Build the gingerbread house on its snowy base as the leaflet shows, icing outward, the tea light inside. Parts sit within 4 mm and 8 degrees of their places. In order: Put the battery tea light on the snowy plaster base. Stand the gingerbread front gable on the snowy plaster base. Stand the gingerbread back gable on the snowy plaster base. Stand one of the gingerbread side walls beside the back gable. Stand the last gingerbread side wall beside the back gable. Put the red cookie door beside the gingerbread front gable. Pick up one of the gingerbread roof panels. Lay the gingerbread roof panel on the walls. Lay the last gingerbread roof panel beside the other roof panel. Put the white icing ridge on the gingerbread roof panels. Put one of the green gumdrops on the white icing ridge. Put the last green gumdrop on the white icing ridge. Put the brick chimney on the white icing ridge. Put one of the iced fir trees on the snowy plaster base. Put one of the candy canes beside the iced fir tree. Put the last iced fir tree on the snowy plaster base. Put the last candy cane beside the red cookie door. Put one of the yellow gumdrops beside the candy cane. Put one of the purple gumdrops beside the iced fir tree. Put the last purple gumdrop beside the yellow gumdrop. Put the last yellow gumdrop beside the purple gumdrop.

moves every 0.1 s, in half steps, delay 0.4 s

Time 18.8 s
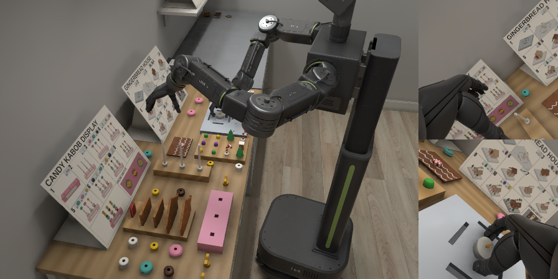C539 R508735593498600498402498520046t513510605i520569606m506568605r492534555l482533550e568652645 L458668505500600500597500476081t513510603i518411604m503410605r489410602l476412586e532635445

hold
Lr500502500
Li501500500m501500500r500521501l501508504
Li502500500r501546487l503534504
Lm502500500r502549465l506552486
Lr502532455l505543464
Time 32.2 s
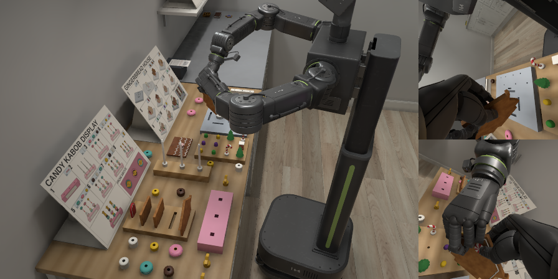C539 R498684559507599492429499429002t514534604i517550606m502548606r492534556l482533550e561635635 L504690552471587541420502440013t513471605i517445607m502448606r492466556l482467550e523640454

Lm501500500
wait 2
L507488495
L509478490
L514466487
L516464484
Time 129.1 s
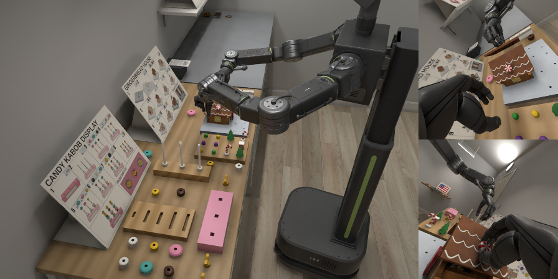C539 R511710607487576436460437433015t513527604i520554605m505554604r492535548l482535543e597681647 L493703552500600500527500404030t512482604i520440605m505440605r492466556l482467550e547655474

R502508506496496495500
R503512503
R504512501497498499500
R504512501
R504512501
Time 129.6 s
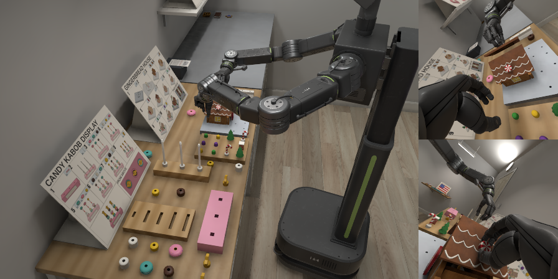C539 R511710607488576436460437433015t513527604i520554605m505554604r492535548l482535543e596680646 L493703552500600500527500404030t512482604i520440605m505440605r492466556l482467550e547655474

R504512499
R503510497
R505508496
R504506494
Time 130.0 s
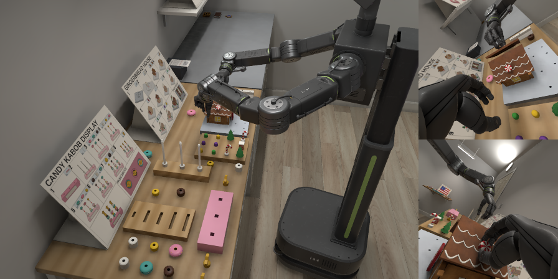C539 R511713607490575435460437433015t513527604i520554605m505554604r492535548l482535543e594679642 L493704552500600500527500404030t512482604i520440605m505440605r492466556l482467550e547655474

R505506496
R504504499
hold
hold
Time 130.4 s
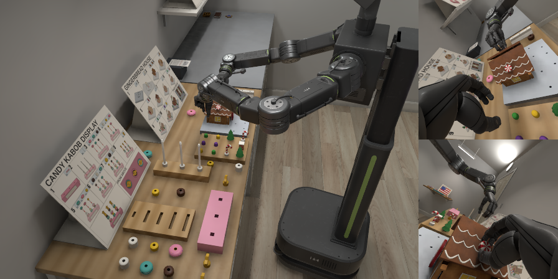C539 R511715607490575435460437433015t513527604i520554605m505554604r492535548l482535543e592679640 L493704552500600500527500404030t512482604i520440605m505440605r492466556l482467550e547655474

R506498500
hold
hold
hold
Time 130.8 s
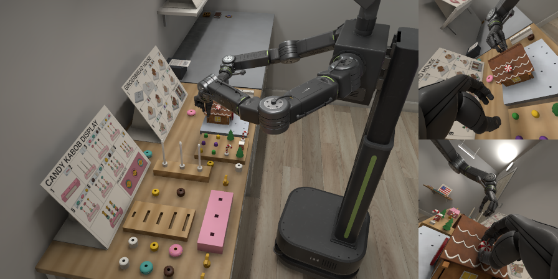C539 R511716606490575435460437433015t513527604i520554605m505554604r492535548l482535543e592678639 L493704552500600500527500404030t512482604i520440605m505440605r492466556l482467550e547655474

hold
hold
R508494499
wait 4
Rt501508498i499496499m500497499
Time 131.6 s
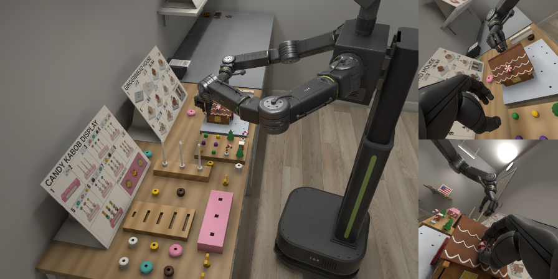C539 R511716606490575435460437433015t513527604i520554605m505554604r492535548l482535543e592679639 L493704552500600500527500404030t512482604i520440605m505440605r492466556l482467550e547655474

R506500498t500501500i500499500m500499500
Rt500499500i500501500m500501500
Rt500499500i500502500m500502500
R504498501t500498500i500503500m500502500
Rt500498500i500503500m500503500
